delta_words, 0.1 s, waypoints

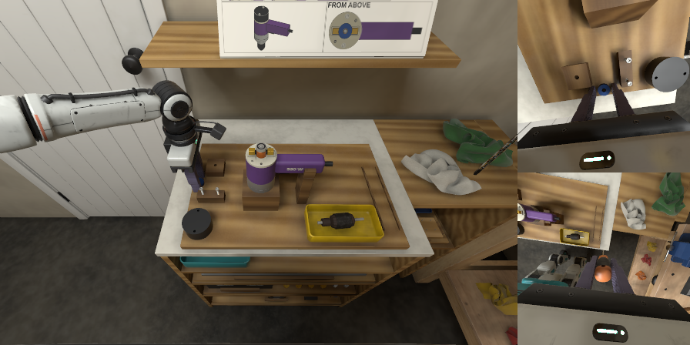R 374 169 257, 0 100 0, 100 0 0, 33. L -167 529 384, 0 100 0, -1 0 -100, 38. Base. Head 0 52. Camera 560, 0 79 62, 100 0 0

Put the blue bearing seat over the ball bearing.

R up 1 close 32 L right 0 ccw 1 close 20 B500500500 E500499
